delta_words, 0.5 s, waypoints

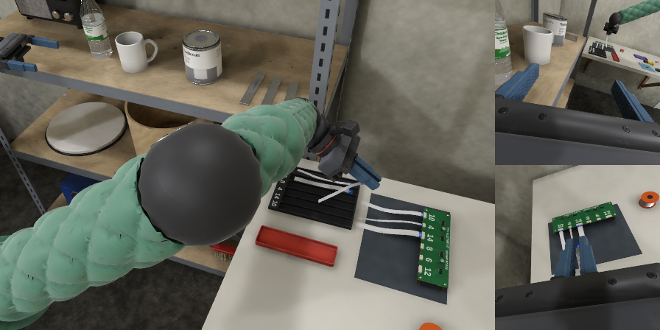R 262 681 614, 77 54 -32, -39 0 -92, 8. L -568 645 1053, 98 7 -18, -18 -1 -98, 110. Camera 831, 0 72 70, 100 1 0

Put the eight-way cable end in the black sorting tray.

R left 81 down 19 away 96 tipaway 1 cw 6 tipleft 2 close 3 L left 1 tipaway 0
